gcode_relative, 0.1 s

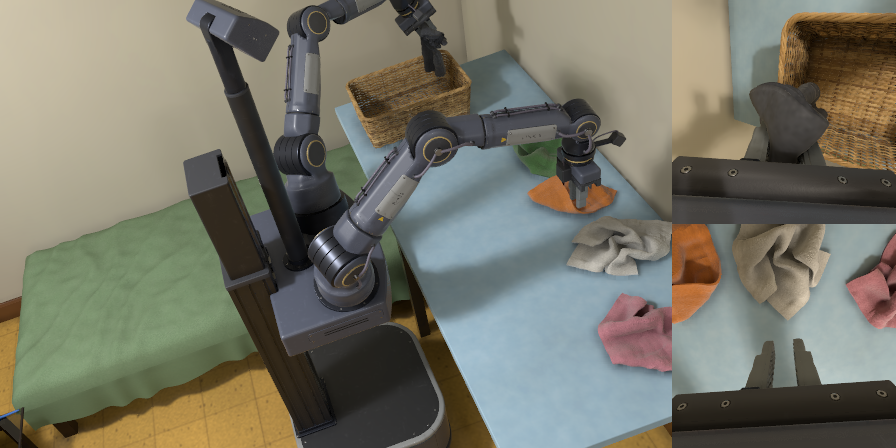R 619 -229 1012, 0 -1 -100, 0 -100 1, 20. L 564 556 1054, 42 0 -91, -91 0 -42, 24. Base. Camera 19 -1312 2201, 4 73 -68, 94 -25 -22

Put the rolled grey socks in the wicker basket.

T2 G91 G1 X2.5 Y-0.6 Z-3.3 A-0.3 B-0.4 C0.0 S23.4
